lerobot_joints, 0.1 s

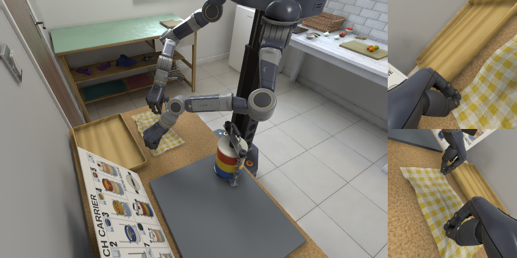R joints 40 54 -96 93 37 -51 27, 496 -39 53, 1 2 -100, 81 58 2, 0, tips 14 41 125, 23 48 125, 7 51 125, -10 41 62, -21 40 56. L joints 37 60 -93 73 40 -48 37, 600 148 31, -1 2 -100, -98 21 2, 0, tips 16 -43 124, 24 -51 126, 7 -48 125, -10 -42 57, -22 -41 52. Torso joints 580. Base. Camera 772 743 707, -38 -61 -69, -86 51 2
{"right_j1.pos": 39.5, "right_j2.pos": 53.6, "right_j3.pos": -96.2, "right_j4.pos": 92.9, "right_j5.pos": 37.0, "right_j6.pos": -51.4, "right_j7.pos": 27.0, "right_grip.pos": 0, "right_thumb_x.pos": 14.0, "right_thumb_y.pos": 41.5, "right_thumb_z.pos": 124.6, "right_index_x.pos": 23.4, "right_index_y.pos": 47.9, "right_index_z.pos": 124.8, "right_middle_x.pos": 6.6, "right_middle_y.pos": 51.1, "right_middle_z.pos": 124.9, "right_ring_x.pos": -9.8, "right_ring_y.pos": 40.6, "right_ring_z.pos": 61.7, "right_little_x.pos": -21.2, "right_little_y.pos": 39.5, "right_little_z.pos": 55.7, "left_j1.pos": 37.5, "left_j2.pos": 60.0, "left_j3.pos": -93.4, "left_j4.pos": 73.0, "left_j5.pos": 39.8, "left_j6.pos": -48.1, "left_j7.pos": 37.2, "left_grip.pos": 0, "left_thumb_x.pos": 16.3, "left_thumb_y.pos": -43.0, "left_thumb_z.pos": 124.1, "left_index_x.pos": 24.5, "left_index_y.pos": -50.7, "left_index_z.pos": 125.9, "left_middle_x.pos": 6.8, "left_middle_y.pos": -48.3, "left_middle_z.pos": 124.7, "left_ring_x.pos": -9.8, "left_ring_y.pos": -42.5, "left_ring_z.pos": 57.4, "left_little_x.pos": -21.8, "left_little_y.pos": -41.1, "left_little_z.pos": 51.9, "t1.pos": 579.8, "forward.pos": 0.0, "left.pos": 0.0, "turn_left.pos": 0.0}

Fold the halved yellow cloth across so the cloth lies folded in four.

{"right_j1.pos": 35.0, "right_j2.pos": 55.3, "right_j3.pos": -95.9, "right_j4.pos": 89.9, "right_j5.pos": 42.8, "right_j6.pos": -47.4, "right_j7.pos": 20.0, "right_grip.pos": 0, "right_thumb_x.pos": 15.0, "right_thumb_y.pos": 47.3, "right_thumb_z.pos": 122.8, "right_index_x.pos": 23.4, "right_index_y.pos": 48.9, "right_index_z.pos": 124.8, "right_middle_x.pos": 6.6, "right_middle_y.pos": 50.1, "right_middle_z.pos": 125.0, "right_ring_x.pos": -9.9, "right_ring_y.pos": 40.2, "right_ring_z.pos": 63.4, "right_little_x.pos": -21.2, "right_little_y.pos": 39.8, "right_little_z.pos": 56.2, "left_j1.pos": 38.2, "left_j2.pos": 62.1, "left_j3.pos": -95.0, "left_j4.pos": 71.1, "left_j5.pos": 50.0, "left_j6.pos": -43.5, "left_j7.pos": 23.2, "left_grip.pos": 0, "left_thumb_x.pos": 15.3, "left_thumb_y.pos": -50.0, "left_thumb_z.pos": 122.1, "left_index_x.pos": 22.5, "left_index_y.pos": -46.7, "left_index_z.pos": 123.9, "left_middle_x.pos": 5.8, "left_middle_y.pos": -47.3, "left_middle_z.pos": 123.7, "left_ring_x.pos": -9.8, "left_ring_y.pos": -41.5, "left_ring_z.pos": 60.4, "left_little_x.pos": -20.8, "left_little_y.pos": -40.1, "left_little_z.pos": 54.9, "t1.pos": 580.2, "forward.pos": 0.0, "left.pos": 0.1, "turn_left.pos": 0.0}
